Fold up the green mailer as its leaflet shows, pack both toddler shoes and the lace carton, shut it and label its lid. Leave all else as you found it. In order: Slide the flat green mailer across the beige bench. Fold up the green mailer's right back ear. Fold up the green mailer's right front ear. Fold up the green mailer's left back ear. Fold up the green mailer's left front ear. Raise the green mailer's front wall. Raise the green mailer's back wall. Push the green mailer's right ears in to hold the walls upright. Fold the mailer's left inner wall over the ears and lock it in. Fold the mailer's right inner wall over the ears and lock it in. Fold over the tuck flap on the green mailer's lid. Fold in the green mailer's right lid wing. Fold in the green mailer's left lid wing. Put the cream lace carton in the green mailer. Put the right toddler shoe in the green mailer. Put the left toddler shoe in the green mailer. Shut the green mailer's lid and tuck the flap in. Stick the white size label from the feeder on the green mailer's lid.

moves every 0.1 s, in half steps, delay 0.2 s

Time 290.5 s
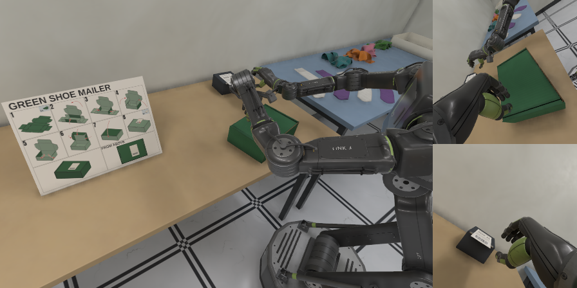C541 R559653551452564560460424551034t516522624i520572625m504571625r488572622l472574610e669621513 L547643458503600504448505414012t515467624i521440625m504440625r488439621l473437610e553609367

B503487516
hold
hold
hold
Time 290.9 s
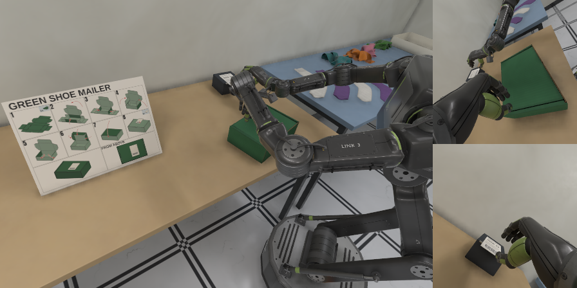C541 R550652551448564556456424547034t516522624i520572625m504571625r488572622l472574610e661621524 L545643457502600504455505411012t515467624i521440625m504440625r488439621l473437610e559610366

hold
hold
hold
hold
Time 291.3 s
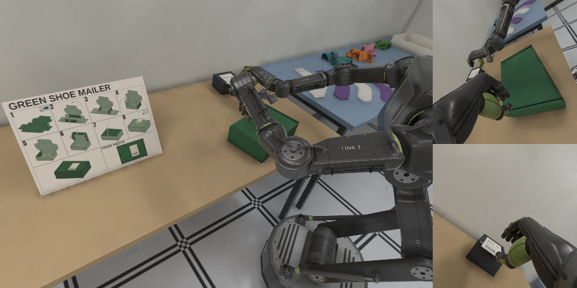C541 R550652550448564556456423547034t516522624i520572625m504571625r488572622l472574610e661621523 L545643456502600505455505411012t515467624i521440625m504440625r488439621l473437610e559609367

hold
hold
R489526508500498498500
R479552521
R476550528498498498500
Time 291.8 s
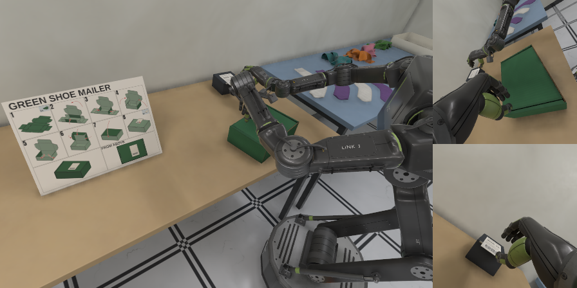C541 R550652551448564556456423547034t516522624i520572625m504571625r488572622l472574610e661621523 L545643457502600505455505411012t515467624i521440625m504440625r488439621l473437610e559609367

R478530528
R480514527
R484506525
R492500513
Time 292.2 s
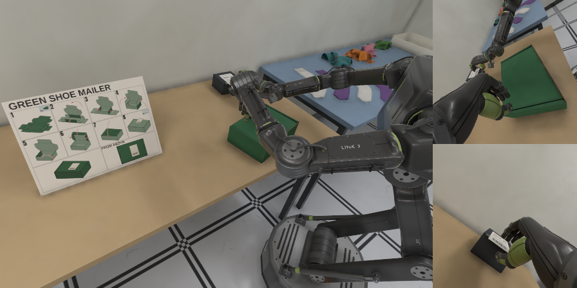C541 R545662557448566555455425547034t516522624i520572625m504571625r488572622l472574610e655624519 L545643457502600505455505411012t515467624i521440625m504440625r488439621l473437610e559609367

hold
R502498498
hold
Rt499504500i501495500m500495500r500495500l500496500
hold
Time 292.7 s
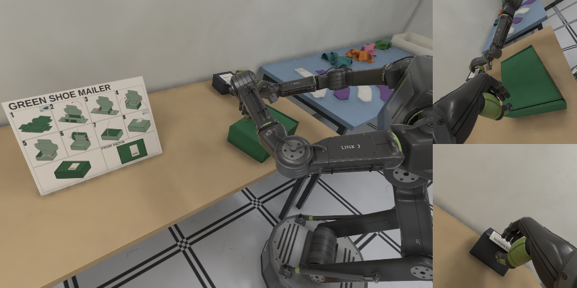C541 R543664560448566555455425547034t516522624i520572625m504571625r488572622l472574610e652624517 L545643457502600505455505411012t515467624i521440625m504440625r488439621l473437610e559609367

Rt500504500i500494500m500495500r500495500l501495500
R502496498t500504500i500494500m500495500r500495500l501495500
Rt500504500i500495500m500495500r500495500l500494500
Ri500494500m500495500r500495500l500494500
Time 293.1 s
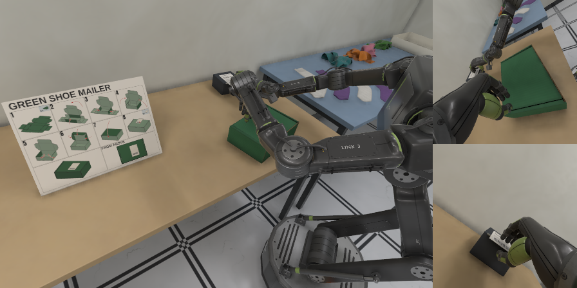C541 R543664560448566555455425547025t515526624i521566626m504566625r488567622l472570610e652624517 L545643457502600505455505411012t515467624i521440625m504440625r488439621l473437610e559609367

Rt500504500i500494500m500495500r500495500l500494499
Rt500504500i500494500m500495500r500495500l500494500
Rt500504500i500494500m500495500r500495500l500494500
Rt500504500i500494500m500495500r500495500l500495500
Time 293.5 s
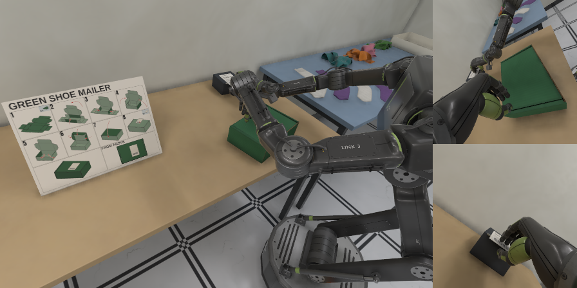C541 R543664560448566555455425547014t515531624i521559626m504559626r488561622l472562609e652624517 L545643457502600505455505411012t515467624i521440625m504440625r488439621l473437610e559609367

Rt500504500i500494500m500495500r500495500l500494500
Rt500504500m500495499r500495500l500495500
Rt500503499i500497499m500499499r500492500l500493500
Rt501509497i499495497m500498498
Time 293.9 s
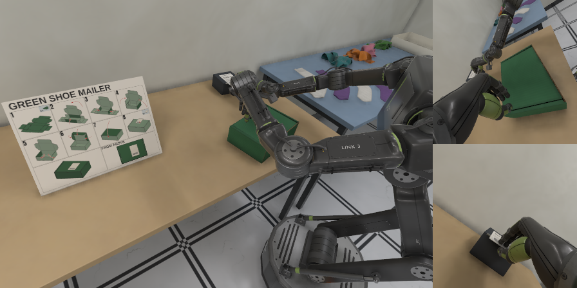C541 R543663560448566555455424547005t515534625i521553626m504554626r488554622l472555610e652624517 L545643457502600505455505411012t515467624i521440625m504440625r488439621l473437610e559609367

Rt501514495i499493497m500497498
Rt501515495i499494497r500498499
Rt501516495i500494498m500496499r500497499
hold
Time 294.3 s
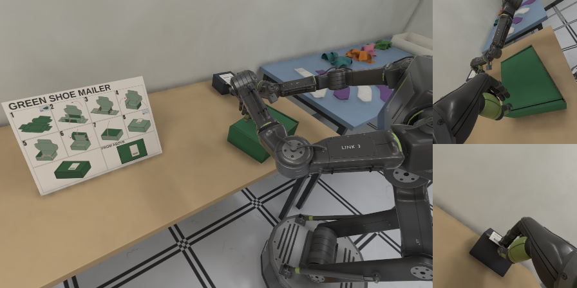C541 R543663560448565555455424547002t515535624i521550625m504552624r488549622l472549609e652624517 L545643456502600505455505411012t515467624i521440625m504440625r488439621l473437610e559609367

hold
R505492493r501497498
R508484489
R514478476i499492496
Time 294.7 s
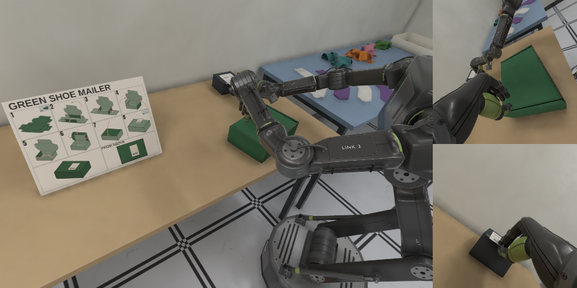C541 R543663560448565555455424547000t515536624i521550626m504552625r487548622l472549609e652624517 L545643456502600505455505411012t515467624i521440625m504440625r488439621l473437610e559609367

R523468462e525488518
R524446460e526480524
R521426464e526474526
R519412467500498500500t501509497m501496498r500501500e524470527
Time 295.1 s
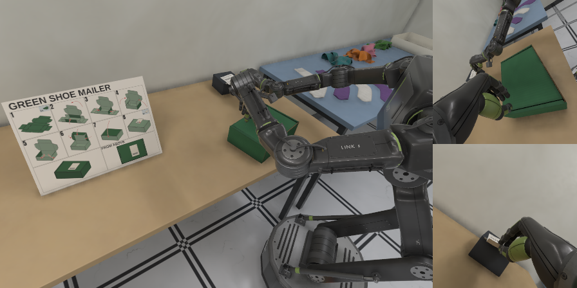C541 R546657555448565555455424547000t515540623i522550625m504551625r488546621l472549609e656622521 L545643457502600505455505411012t515467624i521440625m504440625r488439621l473437610e559609367

R519404465e522466525
R529414449500496502500
R538434429500494502500
R546462416502490502500
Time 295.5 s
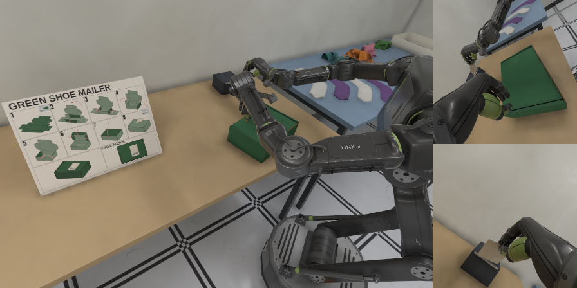C541 R551639547447565554455424547000t515539623i522550625m505551625r488547620l472549609e662616526 L545643457502600505455505411012t515467624i521440625m504440625r488439621l473437610e559609367

R549482410505488503500e529502506
R550494405503488504500e524508500
R552498403503488504500e520514497
R552500403503488504500e516516496
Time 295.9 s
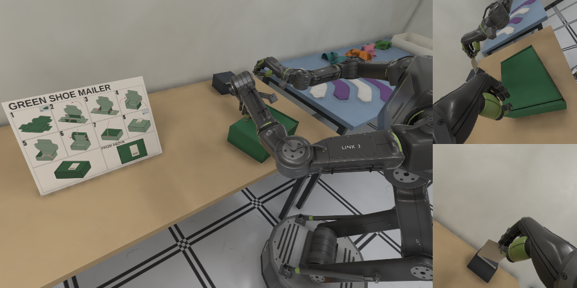C541 R561631529442563551453422542000t515539623i522550625m505551625r488547620l472549609e669614529 L545643457502600505455505411012t515467624i521440625m504440625r488439621l473437610e559609367

R550498403503488504500t502510497i499493498m500495497r500501500
R550498403503488504500
R550500403503488504500
R548498404503488504500e493528483
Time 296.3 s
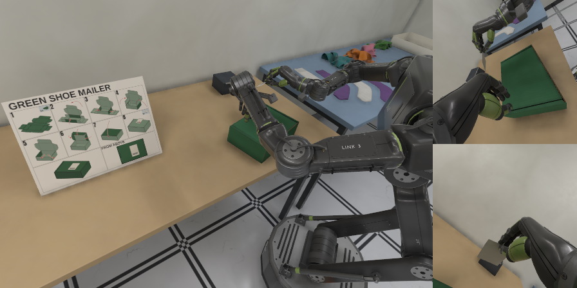C541 R572631508436561547451421536000t515539623i522550625m505551624r488547620l472549609e673618528 L545643457502600505455505411012t515467624i521440625m504440625r488439621l473437610e559609367

R542500403503488504500e483532478
R517508402503488504500e464544465
R490516406502490502500e446548454
R464520425e440542451
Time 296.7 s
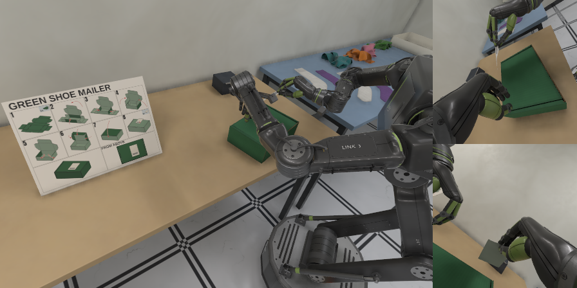C541 R581631488430558542451419530000t515539624i522550625m504551624r488548620l472549609e672624524 L545643457502600505455505411012t515467624i521440625m504440625r488439621l473437610e559609367

R451520447e445530456
R467512473e465514473
R491502491
hold
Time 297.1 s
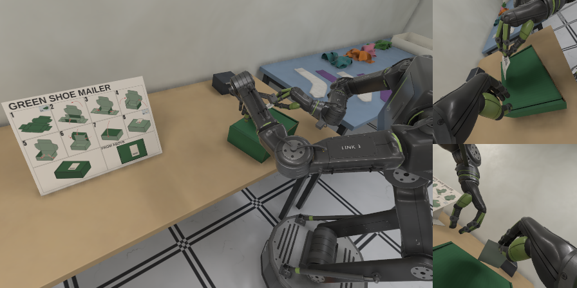C541 R573636473429557540450418528000t515539624i522550625m504551624r488548620l472549609e660633514 L545643456502600505455505411012t515467624i521440625m504440625r488439621l473437610e559609367

hold
hold
hold
R500500500
